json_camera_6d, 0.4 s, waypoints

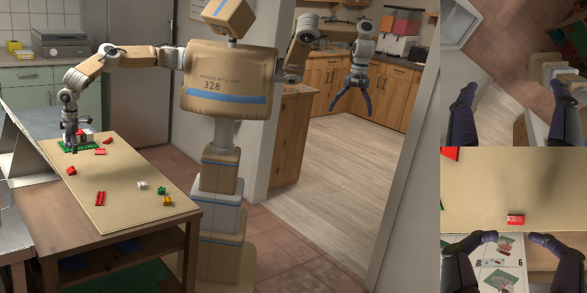R -601 20 1703, -9 92 39, 51 38 -77, 47, tips 0 -32 130, 0 31 130. L 501 -139 1615, -9 92 39, -99 -13 8, 126, tips 0 75 146, 0 -74 147. Base. Camera 831, 9 -92 -38
{"right": {"position": [-0.601, 0.020, 1.703], "rotation": [0.853, -0.132, 0.504, 0.514, 0.377, -0.771], "gripper": 0.047, "thumb": [0.000, -0.032, 0.130], "index": [0.000, 0.031, 0.130]}, "left": {"position": [0.501, -0.139, 1.615], "rotation": [-0.123, 0.374, -0.919, -0.988, -0.131, 0.079], "gripper": 0.126, "thumb": [0.000, 0.075, 0.146], "index": [0.000, -0.074, 0.147]}, "base": [0.000, 0.000, 0.000]}

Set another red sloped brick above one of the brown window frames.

{"right": {"position": [-0.602, 0.020, 1.704], "rotation": [0.854, -0.132, 0.504, 0.513, 0.375, -0.772], "gripper": 0.048, "thumb": [0.000, -0.032, 0.130], "index": [0.000, 0.032, 0.130]}, "left": {"position": [0.499, -0.141, 1.615], "rotation": [-0.123, 0.374, -0.919, -0.988, -0.129, 0.080], "gripper": 0.126, "thumb": [0.000, 0.075, 0.146], "index": [0.000, -0.074, 0.147]}, "base": [0.000, 0.001, 0.015]}
